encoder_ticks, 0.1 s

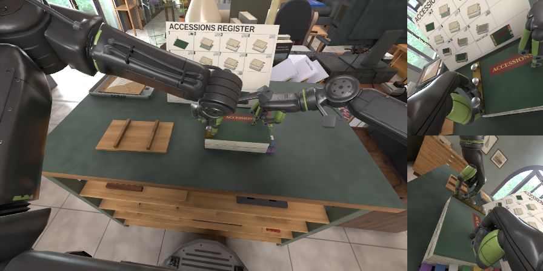R joints 82 53 -82 95 127 -48 -52, 496 -116 68, 7 35 -93, 19 91 36, 0, tips 21 44 80, 17 51 125, 6 44 75, -10 40 66, -20 34 61. L joints 117 16 -109 113 76 -84 116, 445 27 80, 0 0 -100, -95 -32 0, 17, tips 17 -32 124, 24 -62 124, 6 -65 124, -10 -40 63, -21 -39 57. Torso joints 335. Base. Head 7 49. Camera 98 8 441, 65 8 -75, 12 -99 0
2979,2653,1115,3133,3497,1498,1451,0,21,44,80,17,51,125,6,44,75,-10,40,66,-20,34,61,3379,2226,803,3335,2909,1088,3364,17,17,-32,124,24,-62,124,6,-65,124,-10,-40,63,-21,-39,57,335,0,0,2048,2126,2603

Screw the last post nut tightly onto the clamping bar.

2973,2650,1106,3131,3490,1498,1450,0,21,44,80,17,48,125,6,43,74,-10,40,66,-20,34,61,3365,2342,807,3398,2830,1261,3073,2,15,-47,119,23,-56,123,6,-59,123,-10,-40,61,-20,-40,54,336,0,0,2048,2126,2603
